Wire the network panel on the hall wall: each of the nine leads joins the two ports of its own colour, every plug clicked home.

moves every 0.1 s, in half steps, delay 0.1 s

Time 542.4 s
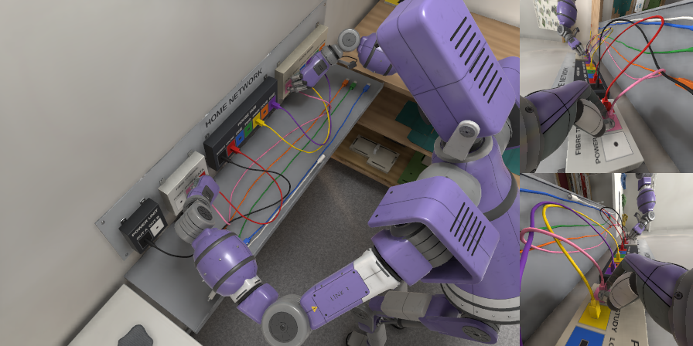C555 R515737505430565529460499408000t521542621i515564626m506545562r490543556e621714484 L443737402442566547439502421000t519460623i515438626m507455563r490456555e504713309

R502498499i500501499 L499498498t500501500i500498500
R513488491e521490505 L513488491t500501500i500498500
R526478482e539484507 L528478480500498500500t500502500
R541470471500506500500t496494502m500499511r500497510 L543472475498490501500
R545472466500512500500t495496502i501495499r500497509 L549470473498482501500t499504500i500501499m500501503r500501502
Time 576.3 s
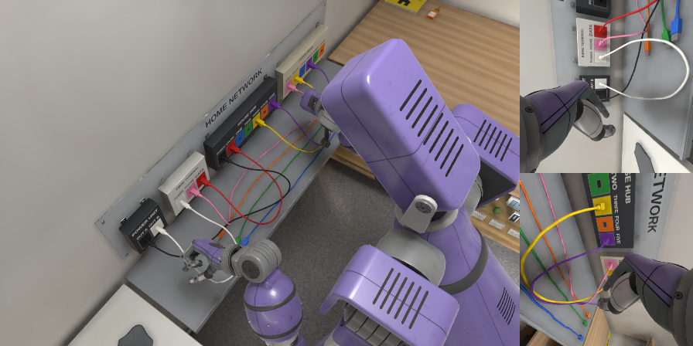C555 R536732476543566562418500557008t515530624i515563625m507543574r490540566e596739426 L447731342434566464547500412008t515469624i515436625m507456574r490460566e512746288

hold
R500500500500502500500
R499500498
R499500498500500500500
hold
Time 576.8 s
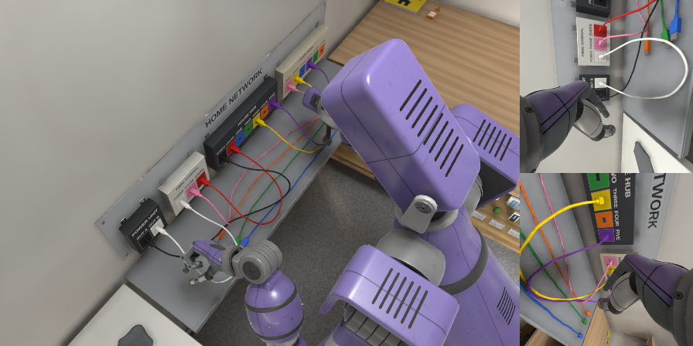C555 R537732477543566562418500558008t515530624i515563625m507543574r490540566e597738427 L448732341434566464548500412008t515469624i515436625m507456574r490460566e512747287

B500497500
B500492500
B500486500
R502502503 B500481500
B500477500
B500473500
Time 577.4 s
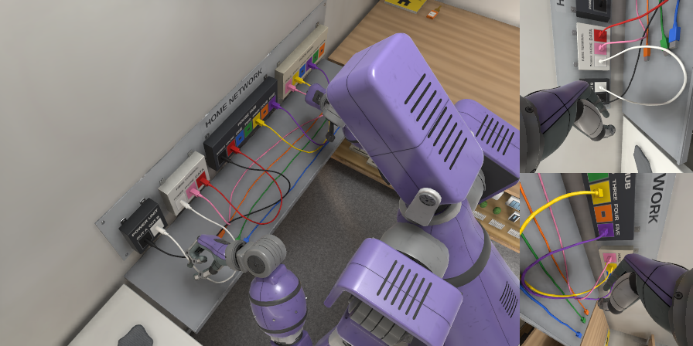C555 R540731481543566562418500557008t515530624i515563625m507543574r490540566e600738431 L451732345434566464548500412008t515469624i515436625m507456574r490460566e515747291

B500468500
B500465500
B500463501
B500464501
B500463500
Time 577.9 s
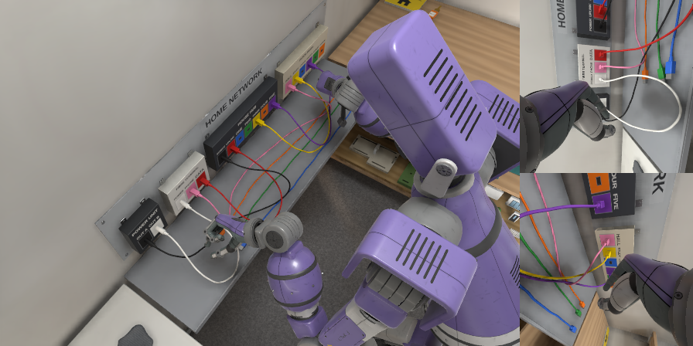C555 R549732495543566562418500557008t515530624i515563625m507543574r490540566e610738445 L460731359434566464548500412008t515469624i515436625m507456574r490460566e525747305

B500463500
B500465500
B500467500
B500470500
B500474500
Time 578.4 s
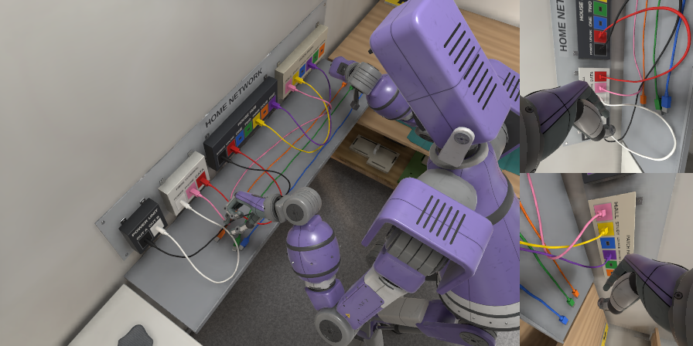C555 R560732511543566562418500557008t515530624i515563625m507543574r490540566e621738460 L471731375434566464548500412008t515469624i515436625m507456574r490460566e536747320

B500478500
B500483500
B500488501
hold
hold
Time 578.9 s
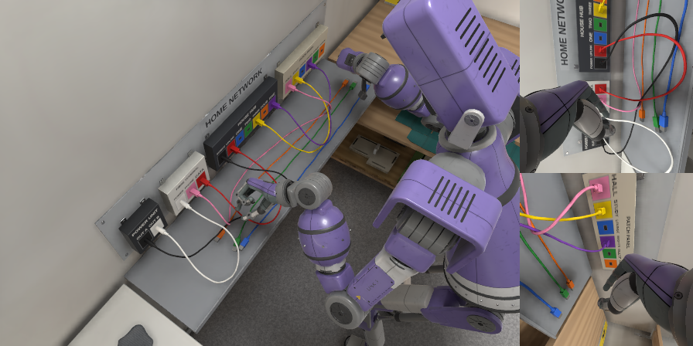C555 R566732520543566562418500557008t515530624i515563625m507543574r490540566e627738469 L477731383434566464548500412008t515469624i515436625m507456574r490460566e542747329

hold
hold
hold
hold
hold
